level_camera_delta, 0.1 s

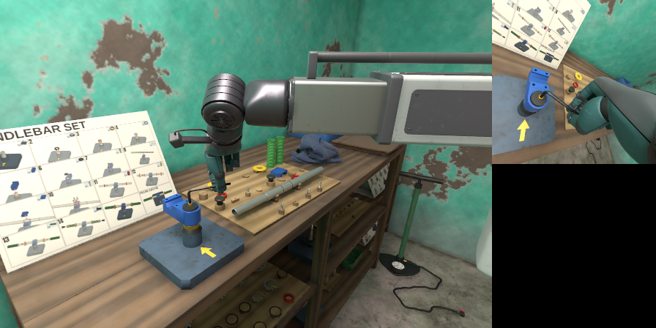R -53 274 570, 11 99 2, -25 1 97, 0, tips 15 43 120, 23 54 121, 6 53 121, -8 29 64, -17 31 57. Base. Camera 433, 1 36 93, 100 -2 0

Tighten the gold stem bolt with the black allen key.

R501499492500514500500t500506497i499494498m500498499r500500499l501500501 B500500500
